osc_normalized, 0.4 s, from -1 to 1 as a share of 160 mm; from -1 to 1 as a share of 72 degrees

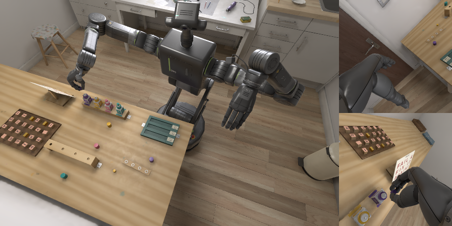R 482 -435 156, 0 0 -100, 50 -87 0, 4, tips 14 37 124, 23 55 125, 5 57 125, -10 43 56, -22 42 51. L 349 350 336, 0 0 -100, -100 0 0, 96, tips 15 12 123, 21 -106 124, 4 -106 125, -13 -107 122, -28 -104 102. Base. Camera 797 315 901, -48 -26 -84, -50 86 2

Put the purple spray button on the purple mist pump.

[0.001, 0.008, 0.003, 0.000, 0.000, 0.000, 1.00, 0.000, 0.000, 0.000, 0.000, 0.000, 0.000, 0.000, 0.000, 0.000, 0.000, 0.000, 0.000, 0.000, 0.000, 0.000, 0.001, 0.008, -0.003, 0.000, 0.000, 0.000, -1.00, 0.000, 0.000, 0.000, 0.000, 0.000, 0.000, 0.000, 0.000, 0.000, 0.000, 0.000, 0.000, 0.000, 0.000, 0.000, 0.000, 0.003, 0.000]
